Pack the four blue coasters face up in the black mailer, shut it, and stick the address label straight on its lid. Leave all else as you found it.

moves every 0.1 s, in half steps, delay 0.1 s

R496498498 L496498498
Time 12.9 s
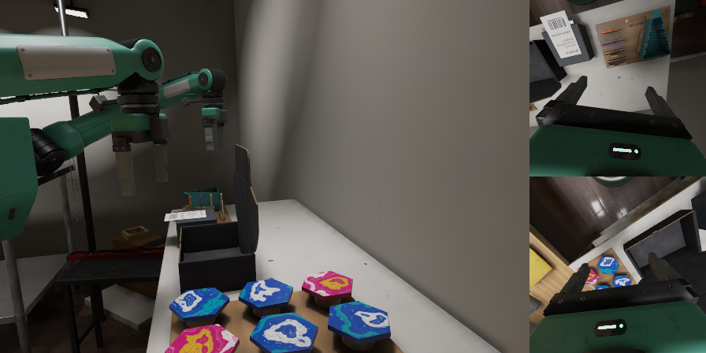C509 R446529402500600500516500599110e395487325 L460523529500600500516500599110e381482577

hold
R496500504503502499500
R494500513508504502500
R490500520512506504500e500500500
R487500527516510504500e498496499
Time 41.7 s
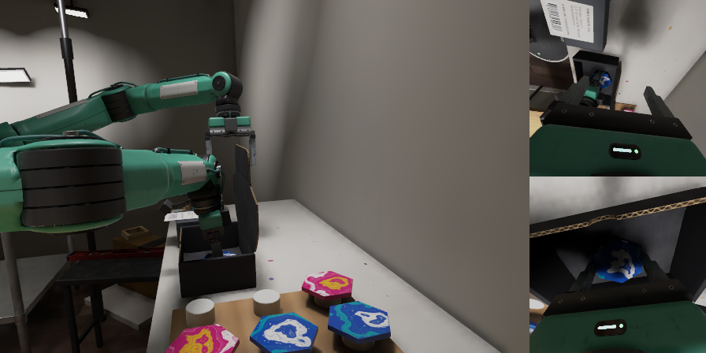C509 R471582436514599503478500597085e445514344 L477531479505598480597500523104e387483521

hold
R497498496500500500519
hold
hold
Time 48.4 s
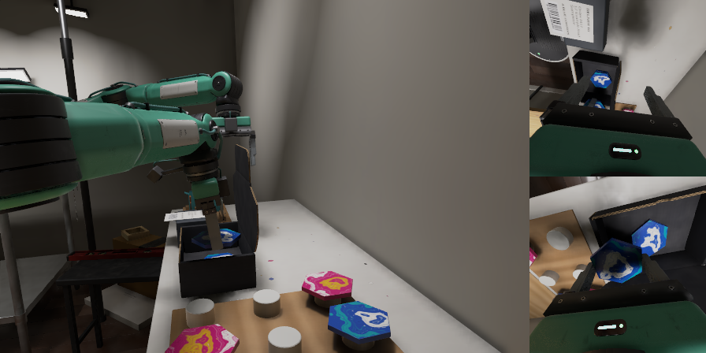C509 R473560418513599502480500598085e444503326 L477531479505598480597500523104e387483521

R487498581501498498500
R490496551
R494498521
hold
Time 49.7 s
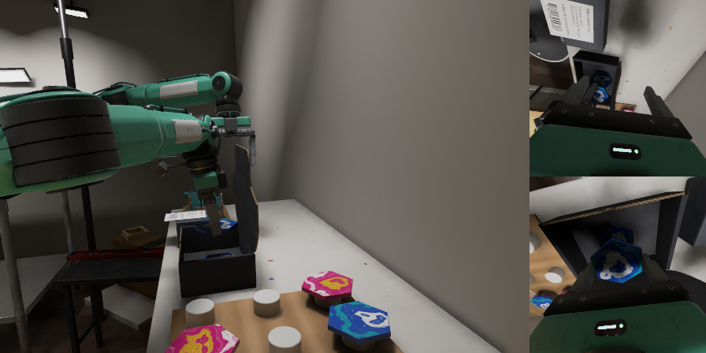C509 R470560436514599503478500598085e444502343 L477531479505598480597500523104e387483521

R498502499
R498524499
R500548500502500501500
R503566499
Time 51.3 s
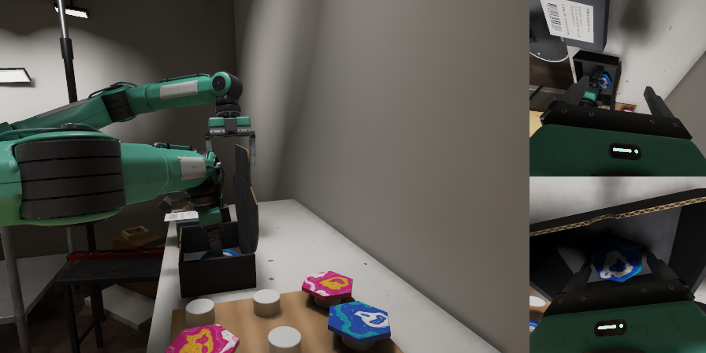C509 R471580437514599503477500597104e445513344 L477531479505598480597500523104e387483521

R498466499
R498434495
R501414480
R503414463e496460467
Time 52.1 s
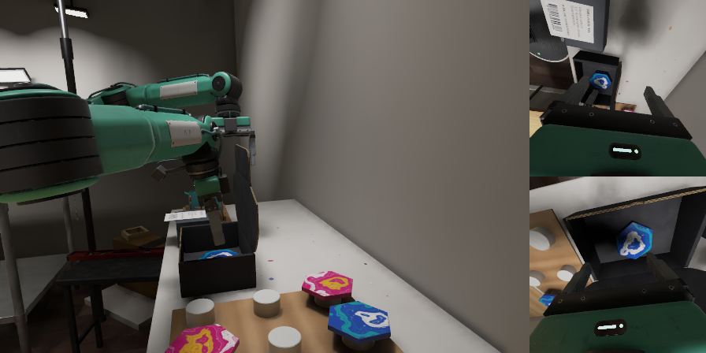C509 R473561423514599503477500597104e444503330 L477531479505598480597500523104e387483521

R515498389
R514500391
R519500394e475508416
R530500399e475506429
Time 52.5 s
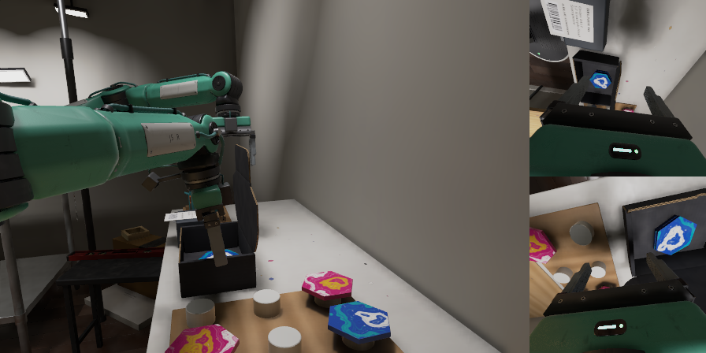C509 R477561398514599504477499597104e440504307 L477530479505598480597500523104e387483521

R553500410e480508450
R574500427e491508478
R589500446e503508504
R599502462e513512527
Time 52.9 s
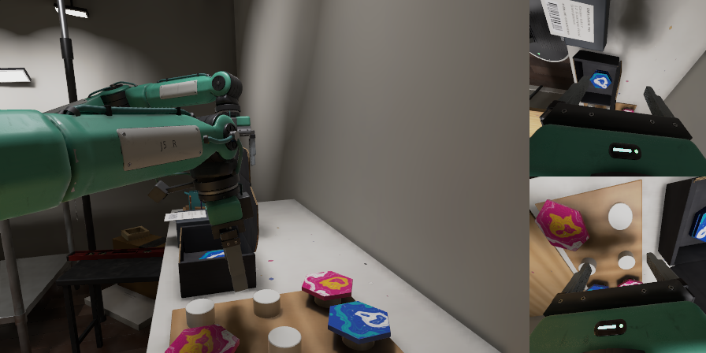C509 R486561380513599504477499597104e436505295 L477530479505598480597500523104e387483521

R604502471e519508543
R605500474
R604498476
R601500477
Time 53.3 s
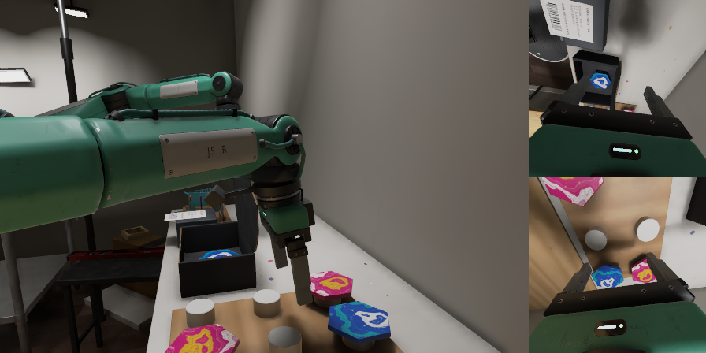C509 R512562371512599504477499597104e439507302 L477531479505598480597500523104e387483521

R587500478
R569498483
R538498492
hold
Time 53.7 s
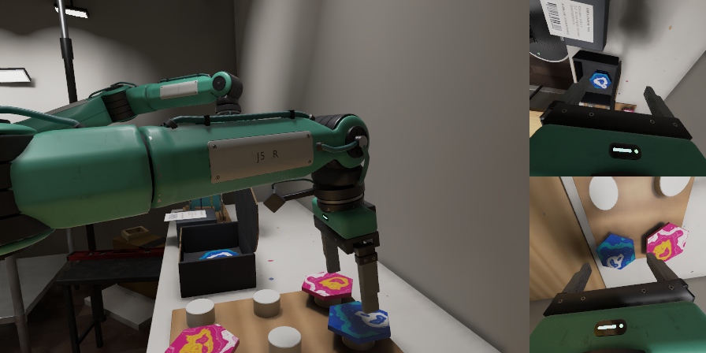C509 R531562366512599504477499597104e443510317 L478531479505598480597500523104e387483521

hold
hold
hold
hold
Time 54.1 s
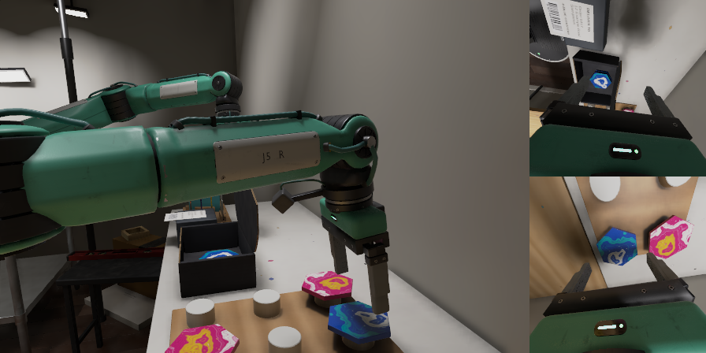C509 R533562366513599503477500597104e443510318 L477530479505598480597500523104e386483521

R498498504
R496498504
hold
hold
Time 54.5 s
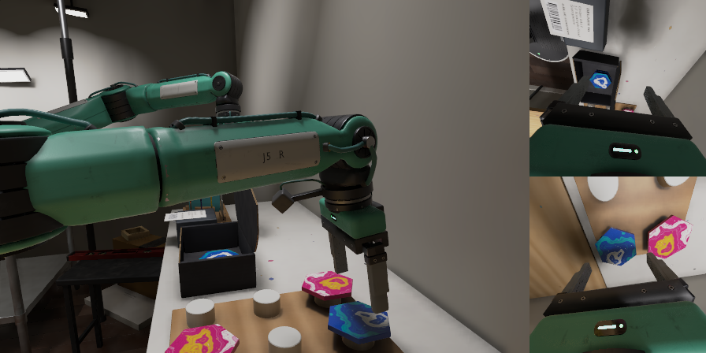C509 R533563366513599503477500597104e444510318 L477531479505598480597500523104e387483521

hold
R498516499501498498500
R498534499501494498500e504514506
R499546497499494497500
R498546499499494497500
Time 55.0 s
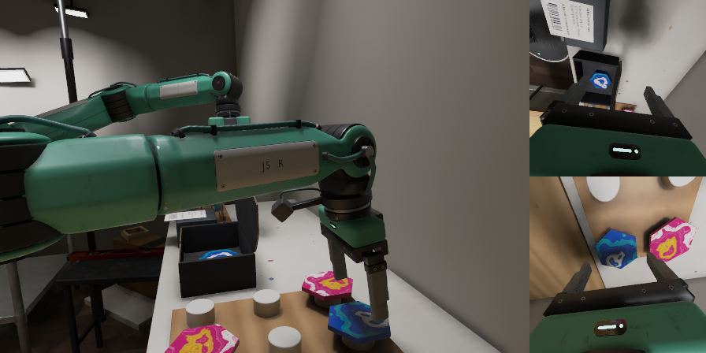C509 R533567366513599504475499597104e444511318 L477530479505598480597500523104e387483521

R496542498500496500500
R498530499
R497514501
R496502500
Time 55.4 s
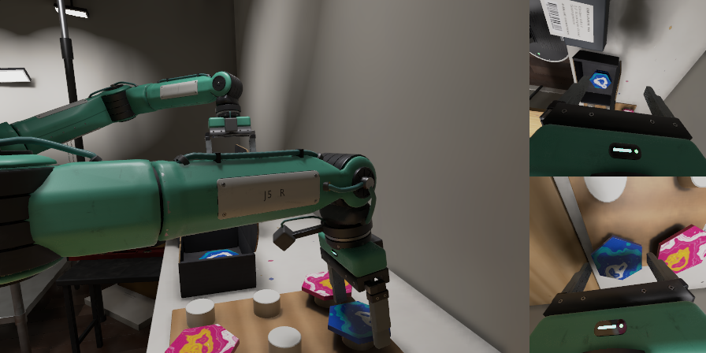C509 R533576366514599504473500596104e444516317 L477531479505598480597500523104e387483521

hold
hold
hold
hold
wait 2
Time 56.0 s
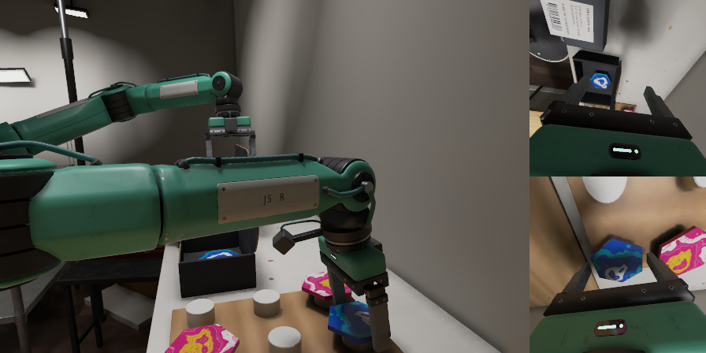C509 R533576366514599504473500596104e444516317 L477530479505598480597500523104e387483521

hold
R498498499500500500460
R498498499500500500460
R496498498500500500460
R496498498500500500490
R498480499500500500490
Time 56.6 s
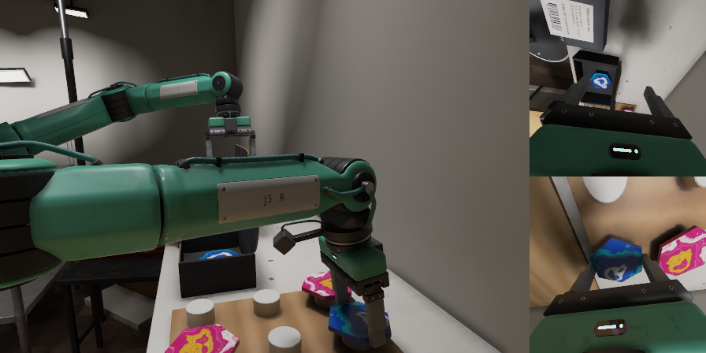C509 R533576366514599504473500596085e444516317 L477531479505598480597500523104e387483521

R497450501500500500490
R482428505
R458422508e491462473
R432438515e485466454
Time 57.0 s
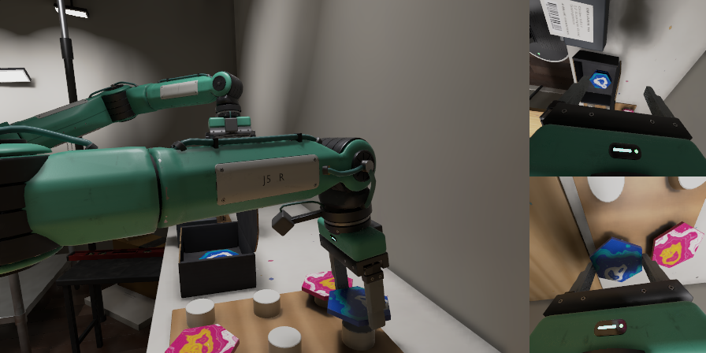C509 R532568366514599504473500596085e443512316 L478531479505598480597500522104e387483521

R411468523500502500500e482478446
R397492527e482494446
R395500528e483498454
R395500528501502503500e484498461
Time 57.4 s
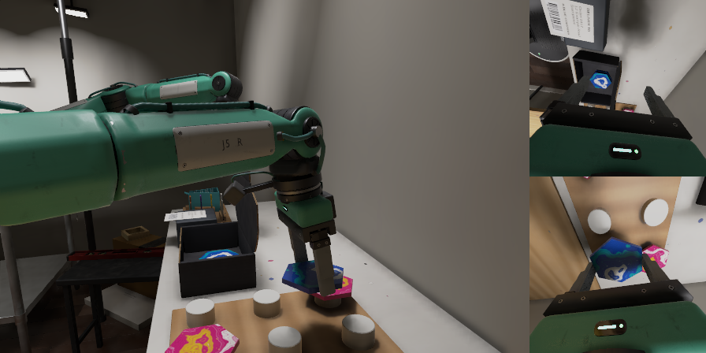C509 R514560371515599503474501596085e439506303 L477530479505598480597500523104e387483521

R392502529e487496471
R395502537e491496482
R404500548e501498503
R420500567499502502500e513496529
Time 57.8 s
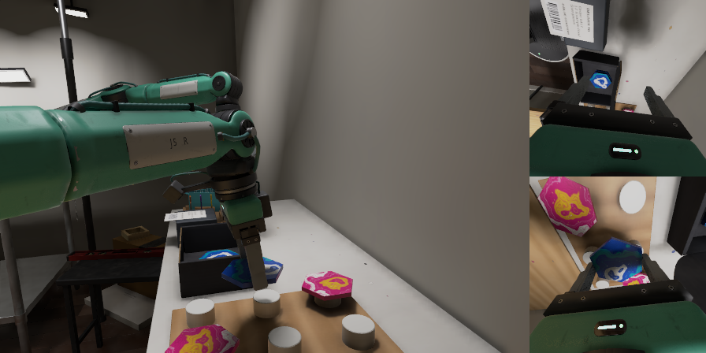C509 R491560377515599504475500597085e435505295 L477531479505598480597500523104e387483521

R439500586e523494556
R457500599e528494574
R472500605502502501500e530498588
R481500606e527502594
